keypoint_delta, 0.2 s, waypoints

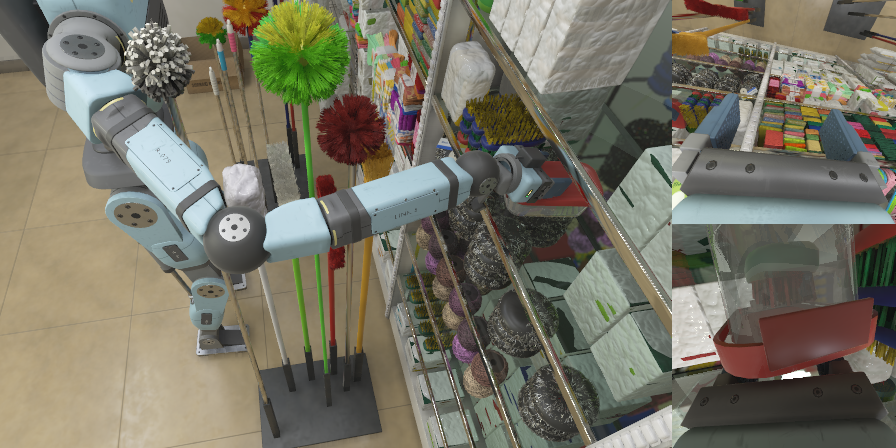R 385 631 581, 90 32 29, -32 2 95, 59. L -27 344 964, 0 100 0, -17 0 99, 94. Camera 1973, 0 80 60, 100 0 0

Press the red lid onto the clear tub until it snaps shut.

R502498499496506505498503497 L504501499499500499499500499
